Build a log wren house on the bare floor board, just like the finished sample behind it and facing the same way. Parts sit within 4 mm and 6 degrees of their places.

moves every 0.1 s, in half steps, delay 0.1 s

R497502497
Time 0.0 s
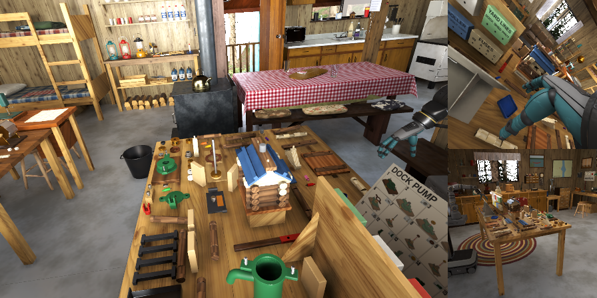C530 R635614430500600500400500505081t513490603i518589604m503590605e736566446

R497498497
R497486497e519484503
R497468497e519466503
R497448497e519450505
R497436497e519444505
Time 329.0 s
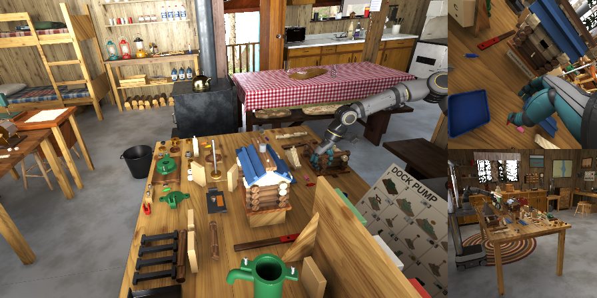C530 R589644465521598502403521490038t512514604i517565605m503564605e677571465

B497479500
B496475500
B496471499
B496466499
B495461500
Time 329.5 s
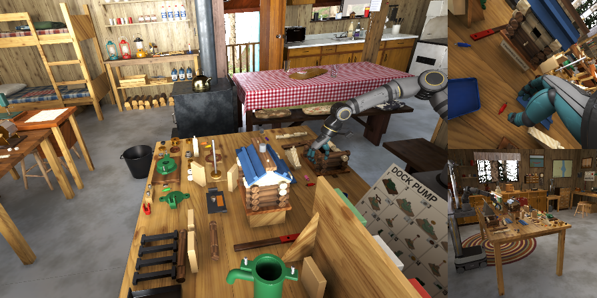C530 R589645480521598502403521490038t512514604i517565605m503564605e678571479

B493456500
B492451500
B491446500
B491443500
B491440500
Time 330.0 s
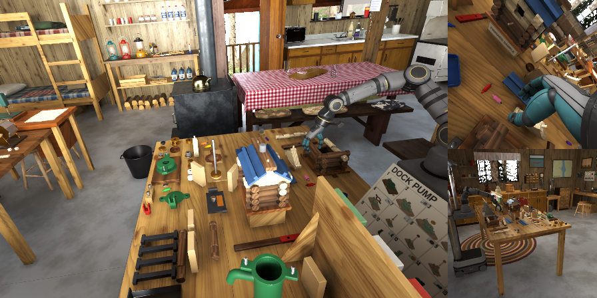C530 R591644508521598502403521490038t512514604i517565605m503564605e679571504

B490437500
B490433500
B489431499
B489428499
B489426500
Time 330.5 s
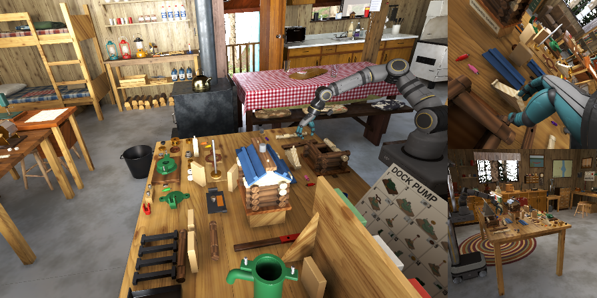C530 R592644539521598502403521490038t512514604i517565605m503564605e680571539

B489425500
B488424500
B488423500
B488421500
B487420499
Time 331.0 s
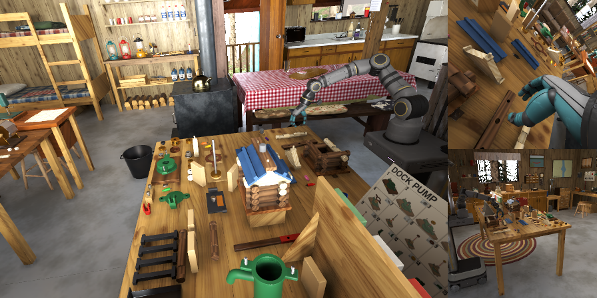C530 R593645578521598502403521490038t512514604i517565605m503564605e683571579

B487420499
B488421500
B488422500
B488423500
B488425499
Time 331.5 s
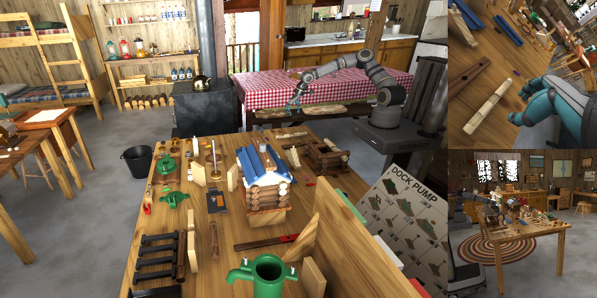C530 R595645619521598502403521490038t512514604i517565605m503564605e685571620

B489426499
B489428500
B490430500
B490433500
B490436499
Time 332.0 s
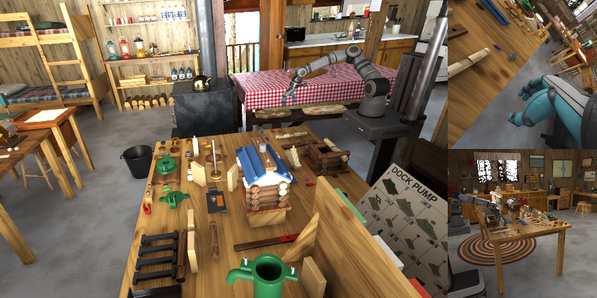C530 R597645657521598502403521490038t512514604i517565605m503564605e687571657

B490440500
B491443500
B492447500
B493451499
B493455500
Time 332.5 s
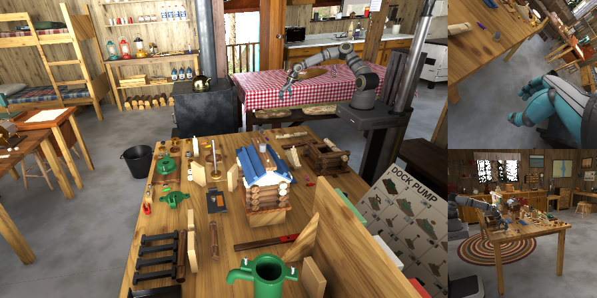C530 R598645686521598502403521490038t512514604i517565605m503564605e688571686

B494459500
B494464500
B495469500
B496474500
B497479500
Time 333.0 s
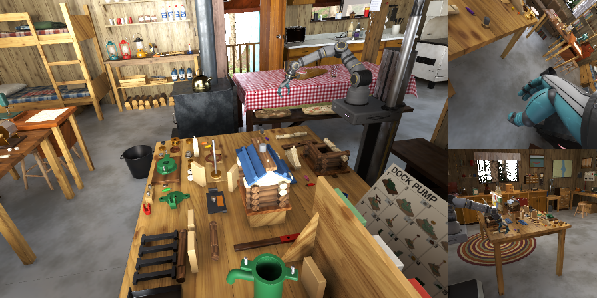C530 R599645705521598502403521490038t512514604i517565605m503564605e689571704

B498485500
B499490500
B499495500
B499497502
B500495507
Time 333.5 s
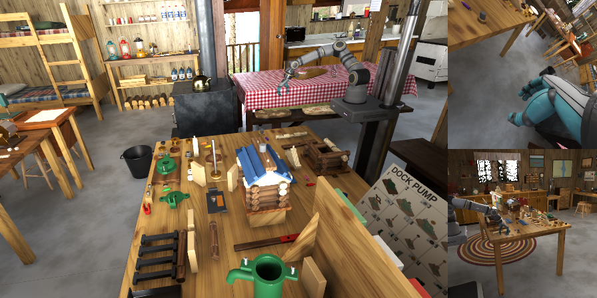C530 R599645708521598502403521490038t512514604i517565605m503564605e689571709

B500491514
B500486522
B501482529
B501477536
B501473543
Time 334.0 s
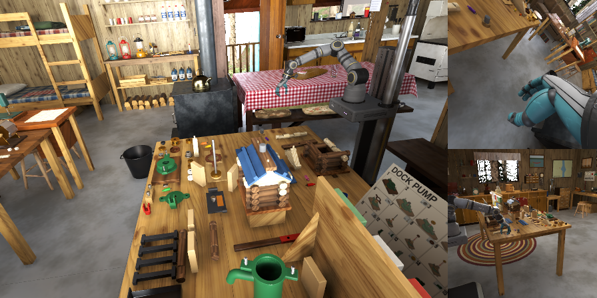C530 R593645704521598504404521481038t512514604i517565605m503564605e684571713

B501468549
B502464555
B502461561
B503458566
B503455571
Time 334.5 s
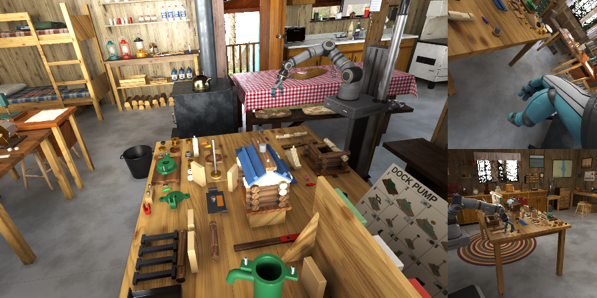C530 R583645695519598508410521461038t512514604i517565605m503564605e670571722

B503452576
B503450579
B504447582
B505446585
B505444588
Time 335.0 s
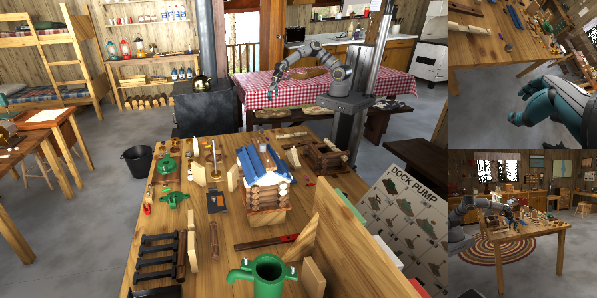C530 R573645681517598513423521439038t512514604i517565605m503564605e649571730

B504443589
B504443590
B505443590
B505443590
B505443589
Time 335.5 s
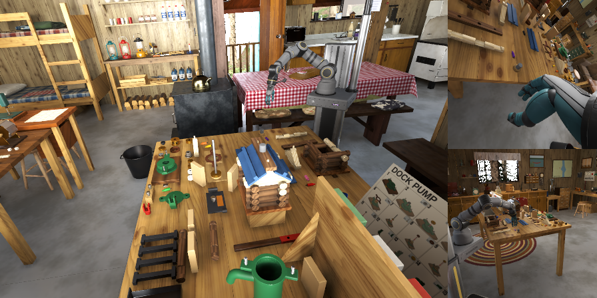C530 R566645659511598518449521417038t512514604i517565605m503564605e623571731

B504444587
B504446585
B504448583
B504449580
B503452576
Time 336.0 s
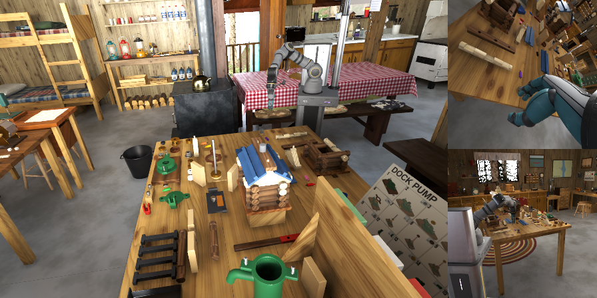C530 R566645639505598520476521405038t512514604i517565605m503564605e599571725

B503455571
B503458566
B502460561
B502464556
B501468550
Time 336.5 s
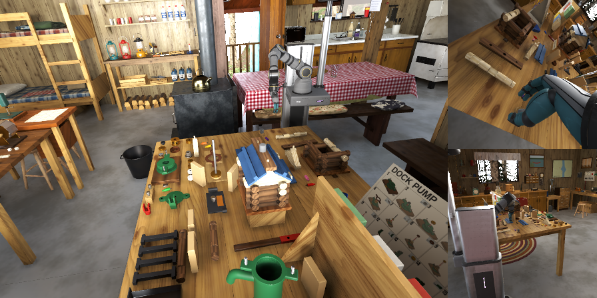C530 R570645625501598521497521402038t512514604i517565605m503564605e583571715

B501473543
B501477537
B501481530
B500485523
B500490515
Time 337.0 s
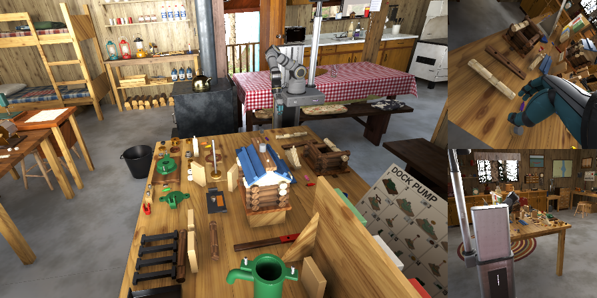C530 R573645618499598521508521403038t512514604i517565605m503564605e575571709

B500495508
B500497503
B500495500
B500491499
B500486500
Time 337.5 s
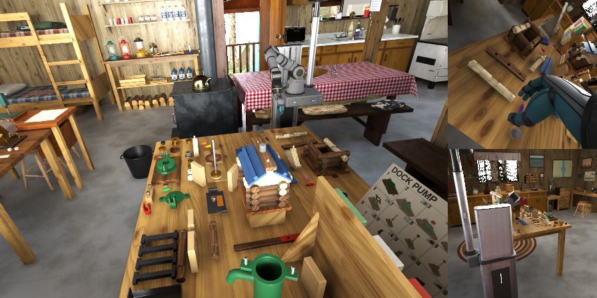C530 R571645618498598521509521403038t512514604i517565605m503564605e572571708

B500480500
B500475500
B500470500
B500465501
B500461501
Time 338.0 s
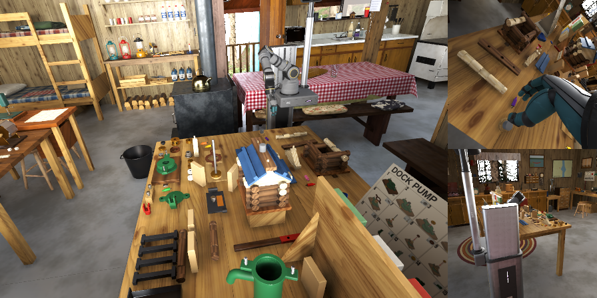C530 R557645616498598521509521403038t512514604i517565605m503564605e559571706

B500457501
B500452500
B500448500
B500444501
B500441501
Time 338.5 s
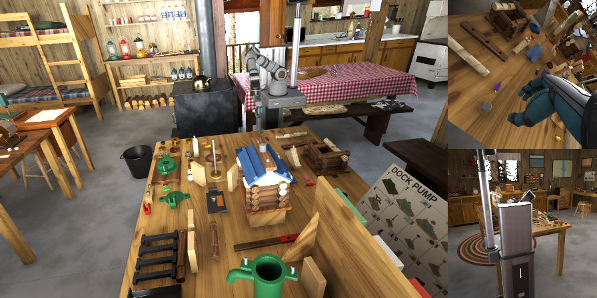C530 R534645614498598521509521403038t512514604i517565605m503564605e534571704

B500437501
B500434501
B500431501
B500429501
B500427501
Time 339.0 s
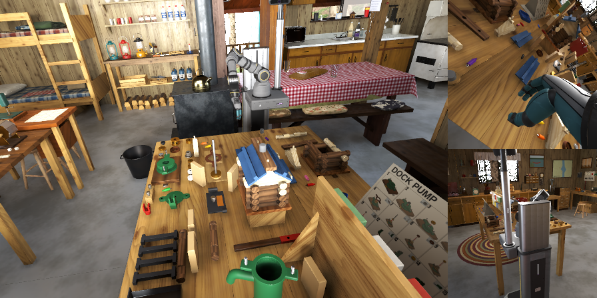C530 R497645609498598521510521403038t512514604i517565605m503564605e501571700

B500425501
B500423501
B500422501
B500421501
B500420501
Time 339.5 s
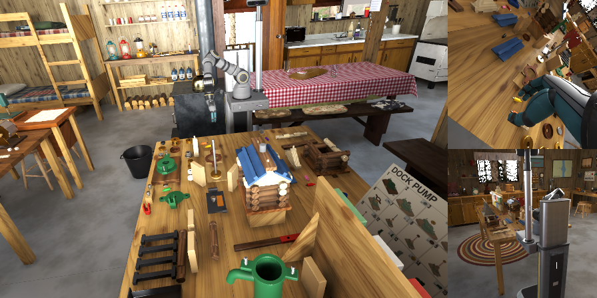C530 R462645605498598521510521403038t512514604i517565605m503564605e462571696

B500419501
B500419501
B500420501
B500421501
B500422501
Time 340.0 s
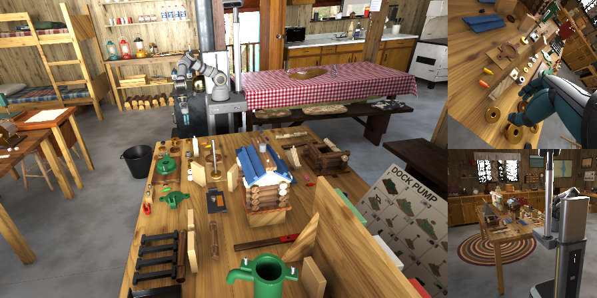C530 R418645600498598521510521403038t512514604i517565605m503564605e421571691

B500423501
B500425501
B500427500
B500429500
B500431501
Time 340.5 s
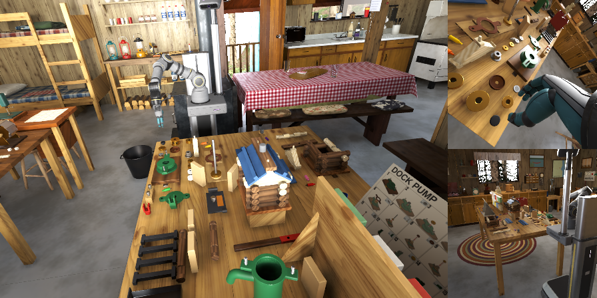C530 R384645596498598521510521403038t512514604i517565605m503564605e383571687

B500434501
B500438501
B500441501
B501444501
B500448501
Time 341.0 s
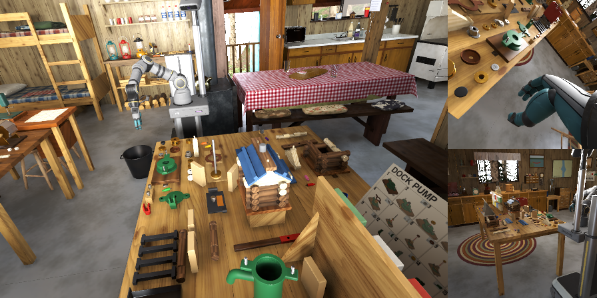C530 R353645592498598521511521403038t512514604i517565605m503564605e352571683

B500452500
B500457500
B500461500
B500466501
B500470501
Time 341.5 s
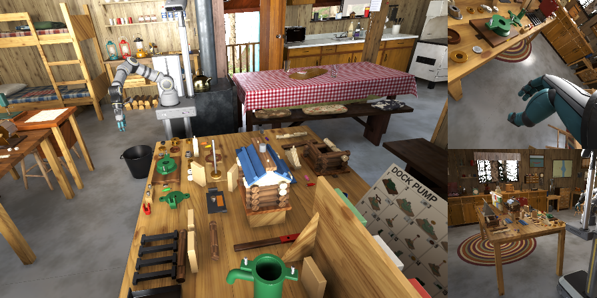C530 R331645589498598521511521403038t512514604i517565605m503564605e331571680

B500475500
B500480500
B500485500
B500490500
hold
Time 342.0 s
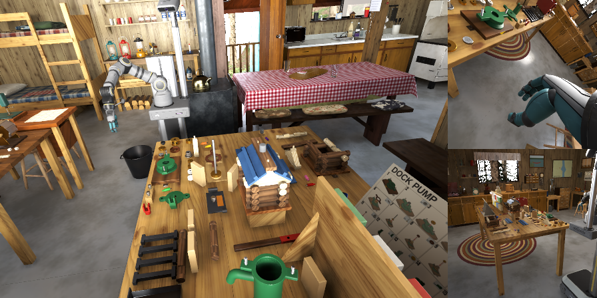C530 R323645588498598521511521403038t512514604i517565605m503564605e321571679

B500498503
B500495508
B500490516
B501484523
B501479530
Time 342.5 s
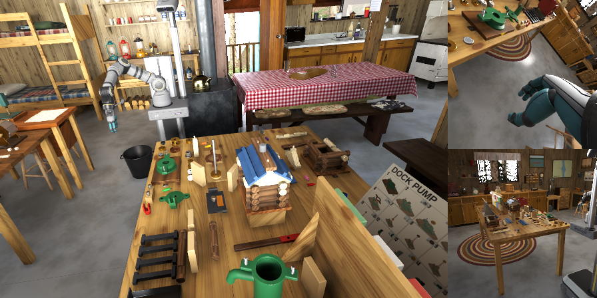C530 R324645586497598521516521404038t512514604i517565605m503564605e319571676

B501475537
B501471544
B501466551
B502462557
B502458562
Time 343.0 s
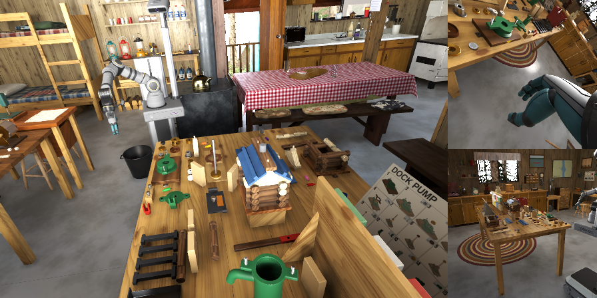C530 R330645578494598520530521407038t512514604i517565605m503564605e310571665

B503455567
B503452572
B504449577
B504446581
B504444584
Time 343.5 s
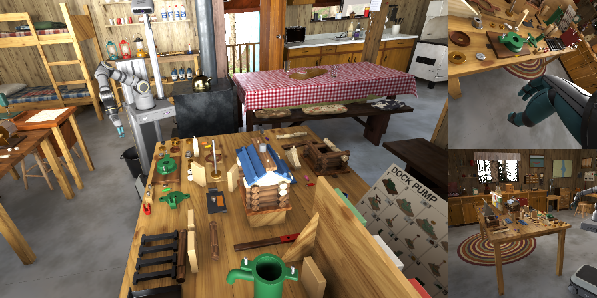C530 R343645565488598517556521420038t512514604i517565605m503564605e300571646

B504443586
B505442588
B505441589
B505440590
B505440590
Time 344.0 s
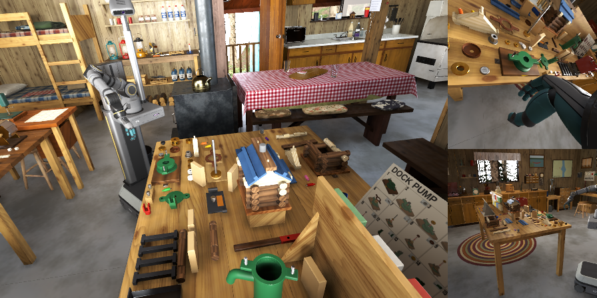C530 R362645556483598513578521441038t512514604i517565605m503564605e296571620

B505440589
B505441588
B504443586
B504444584
B504446581
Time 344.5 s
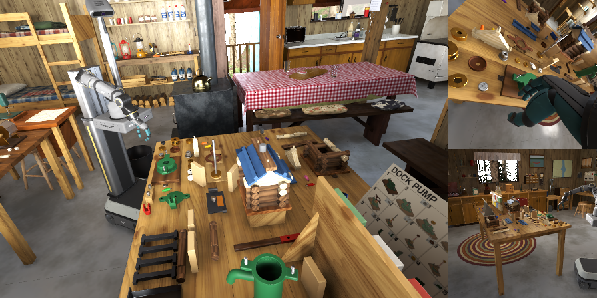C530 R380645553480598508591521465038t512514604i517565605m503564605e299571593

B504448577
B503452573
B503455568
B503458563
B502461558
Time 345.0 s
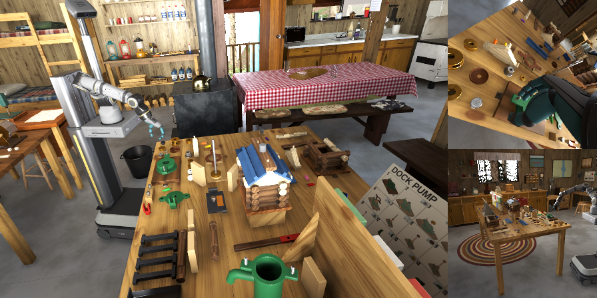C530 R396645555479598503597521489038t512514604i517565605m503564605e308571574

B501465552
B501470546
B501474539
B501479532
B500483524
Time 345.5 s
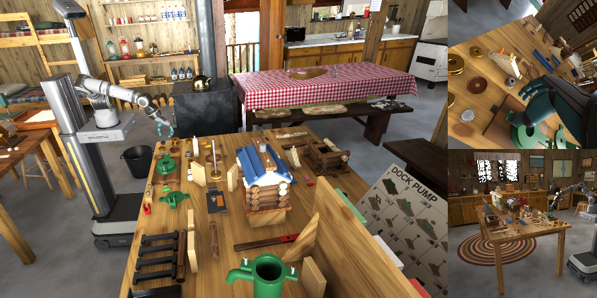C530 R406645558479598499598521504038t512514604i517565605m503564605e316571563

B500489517
B500494510
B501496503
B501493500
B502485499
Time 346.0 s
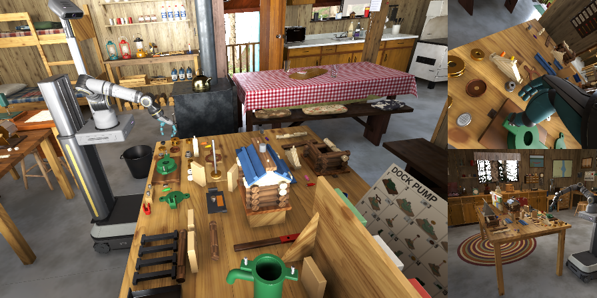C530 R408645558479598499597521507038t512514604i517565605m503564605e318571560

B503476500
B504468500
B505460500
B506453499
B508446499
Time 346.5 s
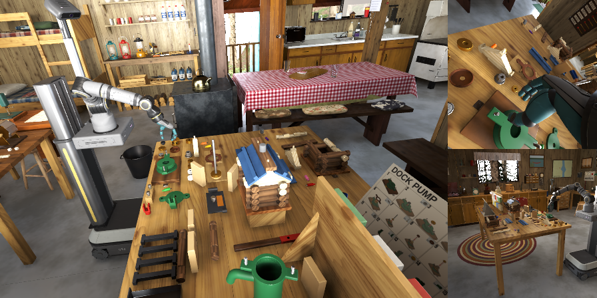C530 R412645541479598499598521507038t512514604i517565605m503564605e321571543

B508440500
B509435500
B509431500
B510428500
B510426500
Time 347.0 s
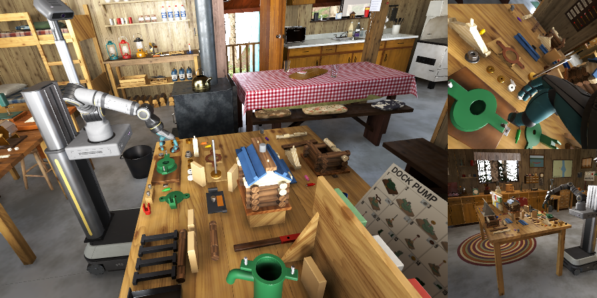C530 R420645504479598499598521507038t512514604i517565605m503564605e329571510

B510425499
B510425499
B510426500
B510429500
B509432500
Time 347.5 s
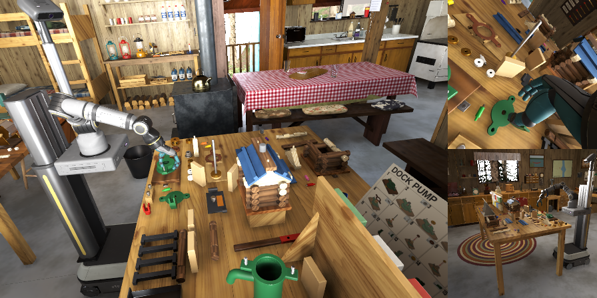C530 R427645470479598499598521507038t512514604i517565605m503564605e337571473

B508437499
B507442499
B507448500
B506455500
B505462500
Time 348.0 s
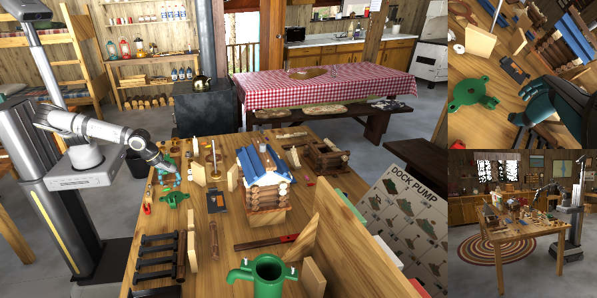C530 R433645440479598499598521507038t512514604i517565605m503564605e343571444

B504470500
B503479500
B502488500
hold
hold
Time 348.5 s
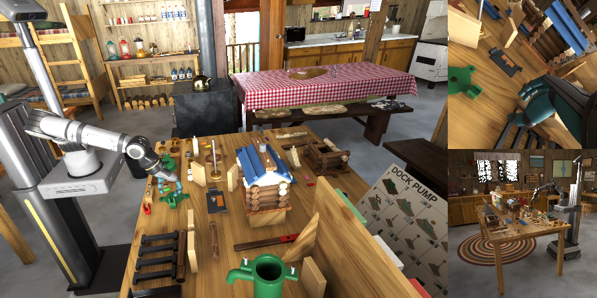C530 R435645432479598499598521507038t512514604i517565605m503564605e345571435

hold
hold
hold
B502498501
B508491503
B518479506
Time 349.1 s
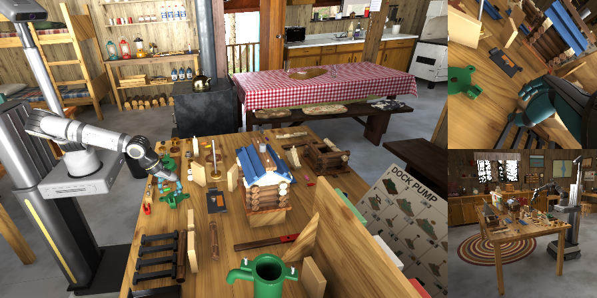C530 R435645432479598499598521507038t512514604i517565605m503564605e346571434

B528467509
B535459512
B537457513
B536459512
B530465510
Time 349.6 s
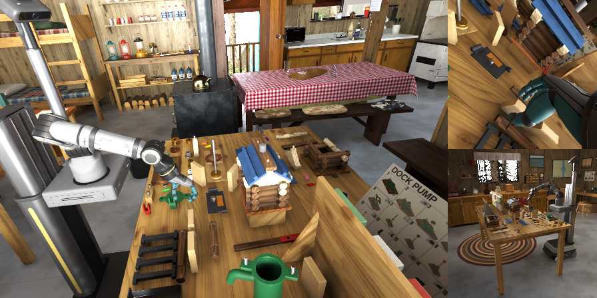C530 R455645420479598498597521511038t512514604i517565605m503564605e366571417

B522474508
B511486504
hold
hold
hold
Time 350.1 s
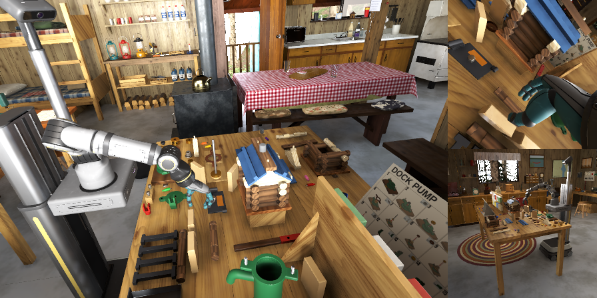C530 R464645415479598498597521512038t512514604i517565605m503564605e374571412

hold
R518500490
R536502483
R557510471
R568526467
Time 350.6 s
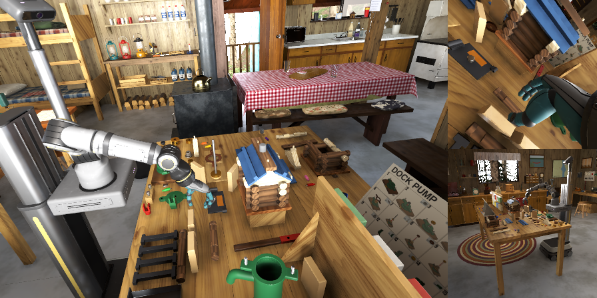C530 R468645412479598498597521512038t512514604i517565605m503564605e377574411

R562552467
R548576475
R529586486499500498500
R515584494
R506570498
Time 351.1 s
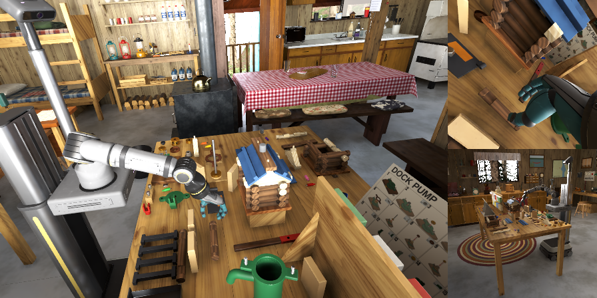C530 R477657408479598498597521512038t512514604i517565605m503564605e387584410

R502554499
R500532500e506520493
hold
R500506500
hold
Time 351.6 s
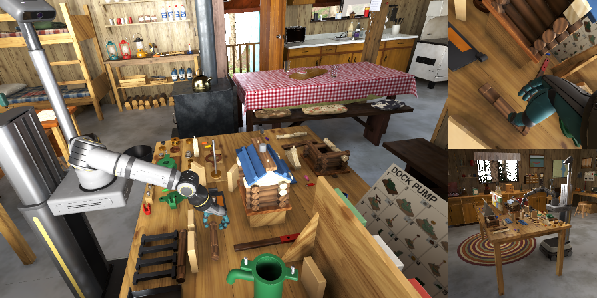C530 R477665407479598498597521512038t512514604i517565605m503564605e388588409

R501500502
hold
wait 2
R500496500
R499494498
hold
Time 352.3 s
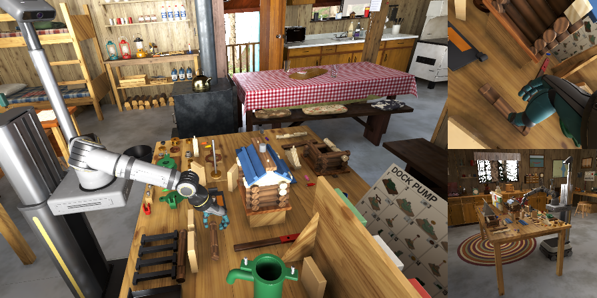C530 R477665408480598498597521512038t512514604i517565605m503564605e388588409

hold
hold
R500502500
R498520496500502500500
R495542493500506500500
R495564493500508500500
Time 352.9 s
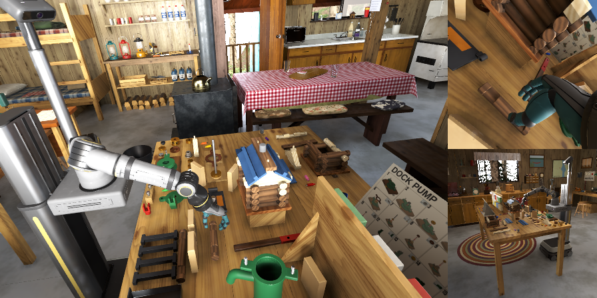C530 R477667407479598498597521511038t512514604i517565605m503564605e388589409

R495576493
R498572496500504500500
R498560496
R499538498
hold
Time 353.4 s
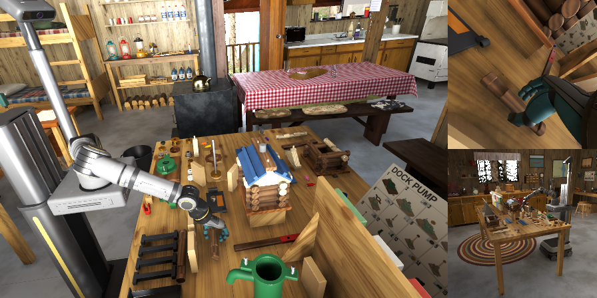C530 R476680406479598499597521508038t512514604i517565605m503564605e390594409

hold
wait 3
Rt500505500i500495500m500496500
hold
hold
Rt500504500i500495500m500496500
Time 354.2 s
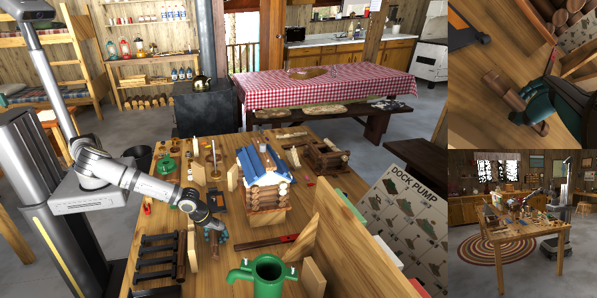C530 R476681406479598499597521508031t513517604i517560605m503561605e390595409

Rt500503500i500495500m500496500
Rt500503500i500495500
Rt500499500i501500500m500496500
Ri500499500m500501500
Rt501506499i500496499m500499500
